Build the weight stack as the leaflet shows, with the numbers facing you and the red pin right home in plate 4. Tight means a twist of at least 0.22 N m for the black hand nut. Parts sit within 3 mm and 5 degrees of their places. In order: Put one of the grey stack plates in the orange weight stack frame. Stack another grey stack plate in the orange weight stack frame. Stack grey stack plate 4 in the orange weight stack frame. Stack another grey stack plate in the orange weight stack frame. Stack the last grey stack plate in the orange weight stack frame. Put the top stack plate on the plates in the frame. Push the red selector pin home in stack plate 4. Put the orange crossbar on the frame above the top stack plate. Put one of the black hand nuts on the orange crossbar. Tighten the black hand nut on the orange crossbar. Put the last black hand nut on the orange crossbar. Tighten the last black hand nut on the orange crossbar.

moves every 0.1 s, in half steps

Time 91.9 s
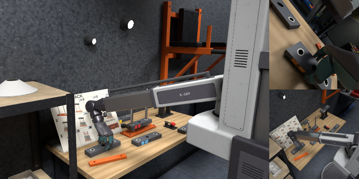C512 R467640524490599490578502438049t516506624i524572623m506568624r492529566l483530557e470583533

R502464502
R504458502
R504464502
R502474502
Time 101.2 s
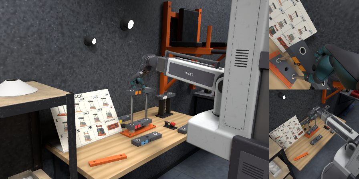C512 R511577596519596522419503559049t518507624i524573623m507570624r492529564l483531556e542529552

hold
hold
R502492498502498498500
R502496498504496498500
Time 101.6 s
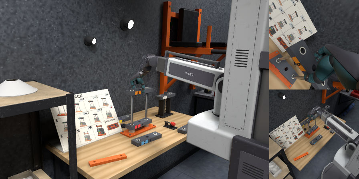C512 R511577596520596522419503559049t518507624i524573623m507570624r492529564l483531556e542530552

R500500498504496498500
R500502498
R500500500
R502496500
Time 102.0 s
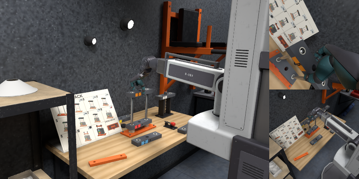C512 R511579596520595524418502557049t519507624i524573623m507570624r492529564l483531556e542532551

hold
R500490498
hold
hold
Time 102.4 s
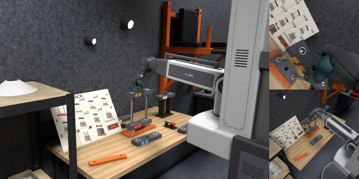C512 R511580596520595524418502557049t519507624i524573623m507570624r492529564l483531556e542532551

R502498500
R502510500
R500526500
R500540498
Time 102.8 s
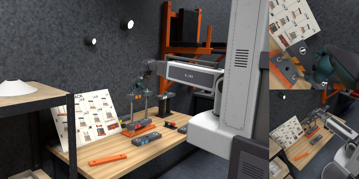C512 R511584596520595524418503557049t519507624i524573623m507570624r492529564l483531556e542536551

R500552500
R500556500
R502560500498500498500
R500560500
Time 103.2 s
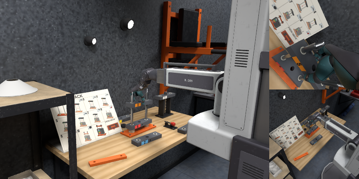C512 R511599596520595524418503557049t519507624i524573623m507570624r492529564l483531556e542548552

R500560500
R500558500
R500560498
R500556498
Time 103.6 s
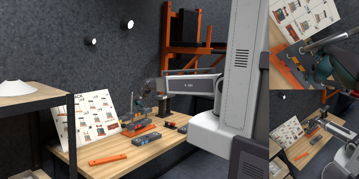C512 R511614596520595524418503557049t520507624i524572623m507570624r492529564l483531556e541560552

R500548498
R500534500
R500520500
R500512500
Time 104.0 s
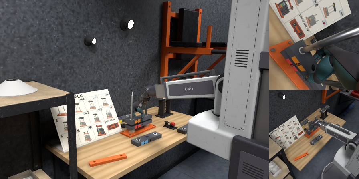C512 R511624596520595524418503557049t520507624i524572623m507570624r492529564l483531556e541568552

R500506500
R500504500
R500502498
R500504500
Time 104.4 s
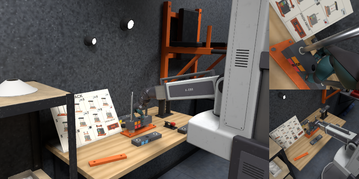C512 R511626596520595524418502557049t520507624i524572623m507570624r492529564l483531556e541570552

hold
hold
hold
R502506500t499517499i499489499m499490497
R502504500t501500500i501500500m500501500r500500499l500500499
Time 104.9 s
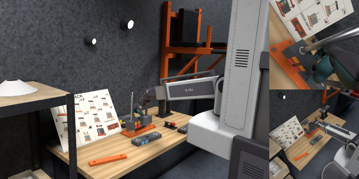C512 R511627596520595524418503557049t519507624i523573623m507569624r492529564l483531556e541570552

R502500500t501499500i500500499r500500499l500500499
R504500500500500500500t501499500i500500499r499500500l500500501
R506498498t500499500m500500499r500500501l500500501
Ri500499500m500500499
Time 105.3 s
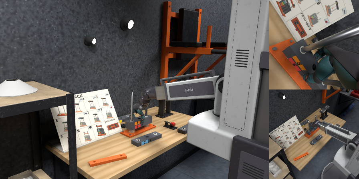C512 R512626596520595524418503557054t520506624i524576623m507573624r492529565l483531556e542570552

R504498500t500496499i500502500m500503499
Rt498497499i500509500m499509499r499501505l500499505
Rt497496498i500513499m499517498r499501506l500500509
Rt496495499m499517499l500501510
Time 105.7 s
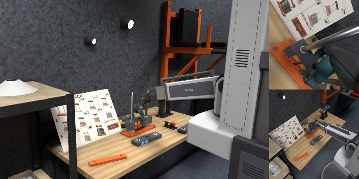C512 R512626595520595524418503557067t518502623i524585623m507583623r492530569l483530560e542570552

Rt497493499i500509499m500513500r500501503l500501507
Rt498496500m500505501r500501503l500501504
R498502502t499499500r500501503l500501504
Rt500502500r500501503l500501502
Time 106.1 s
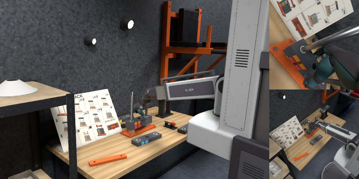C512 R512626595520595524418503557083t515496622i524594622m506595623r492531575l482532567e542570552

Rt500503500r500500502l500501502
Rt500503500r500500502l500501502
Rt500503500
hold
R500498502l500500501
R500494502
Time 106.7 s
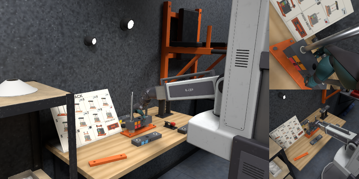C512 R512626595520595524418503557078t515501622i524594622m506594623r492531578l482533570e542570552

R500478504
R498454508
R493430520498502500500l501500501
R486406541496502502500
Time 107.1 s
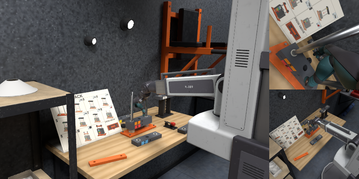C512 R511614598520595523419503558078t515501622i524594622m506594623r492531578l482532570e541562554

R475398557494504504500
R462402566494506506500
R444428573492508506500
R428468576492508508500
